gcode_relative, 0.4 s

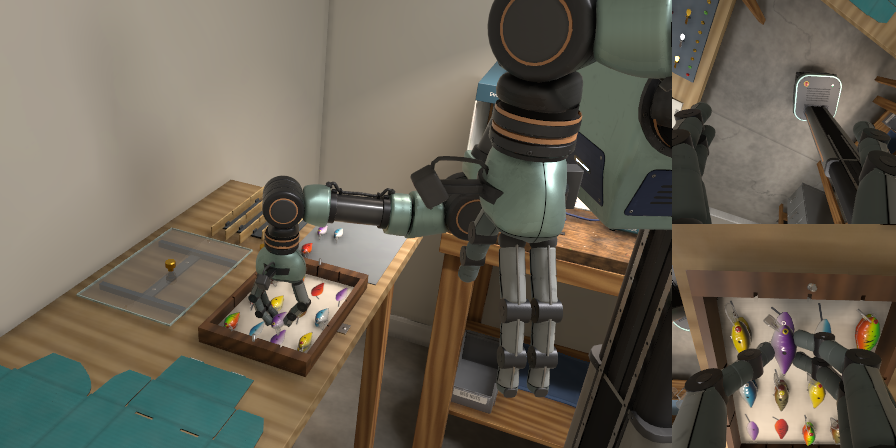R 472 -225 57, 0 -1 -100, 92 -39 0, 15, tips 0 -17 145, 12 16 146, -12 15 147. L 315 329 460, 0 0 -100, 0 -100 0, 126, tips 0 75 145, 12 -74 147, -12 -74 147. Base. Camera 504 750 763, -11 -88 -46, -99 9 7

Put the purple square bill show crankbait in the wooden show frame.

T1 G91 G1 X0.2 Y2.4 Z-5.9 A0.0 B0.0 C0.0 S0.3
T2 G91 G1 X-0.3 Y-1.0 Z0.3
